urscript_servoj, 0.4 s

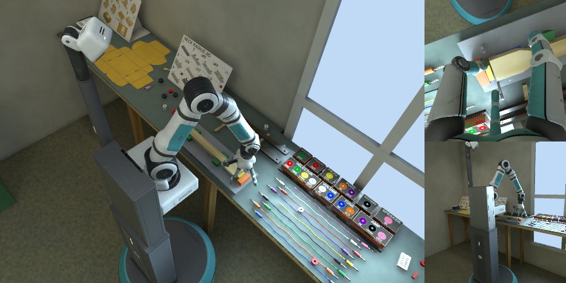R joints 25 21 131 15 32 -56, 420 -128 92, 2 14 -99, 95 31 6, 87, tips 0 -37 147, 89 -29 145, 48 66 147, -21 30 146, -100 -33 140. Torso joints 754. Base. Camera -333 -663 1446, 44 44 -78, 73 -68 3
servoj([0.4317, 0.3621, 2.2787, 0.2622, 0.5562, -0.9734])
rq_move(114)
set_thumb([0.000, -0.037, 0.147])
set_index([0.089, -0.029, 0.145])
set_middle([0.048, 0.066, 0.147])
set_ring([-0.021, 0.030, 0.146])
set_little([-0.100, -0.033, 0.140])
set_torso([0.754])
set_base([0.000, 0.000, 0.0000])

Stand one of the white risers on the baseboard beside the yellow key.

servoj([0.3623, 0.2423, 2.2990, 0.0538, 0.6072, -0.7211])
set_ring([-0.022, 0.030, 0.146])
